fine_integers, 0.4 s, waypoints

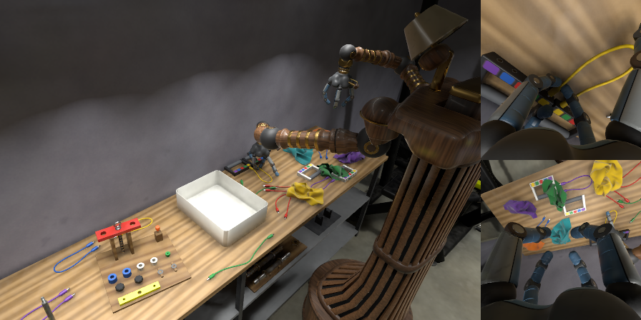R 561 -131 484, 5 -6 -100, 79 61 1, 60, tips 0 -40 179, 40 0 179, 0 39 179, -39 0 179. L 802 180 18, 0 0 -100, -99 -15 0, 163, tips 0 148 155, 12 0 177, 0 -34 132, -14 0 179. Base. Camera -479 1331 1170, 66 -52 -54, -59 -81 5
56112,-13120,48350,13515,27553,-431,5969,0,-3990,17884,3966,20,17859,-15,3939,17865,-3936,31,17886,80246,17952,1836,23851,-20410,22,16297,0,14838,15450,1157,14,17735,6,-3419,13227,-1373,-20,17898,0,0,0

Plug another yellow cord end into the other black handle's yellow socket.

56110,-13127,48345,13516,27553,-427,5990,0,-4037,17847,3957,22,17864,-35,3907,17790,-3967,25,17897,80246,17929,1796,23848,-20410,33,16313,0,14845,15444,-729,-90,16883,8,-3428,13219,-328,-20,17495,15,-1,-2
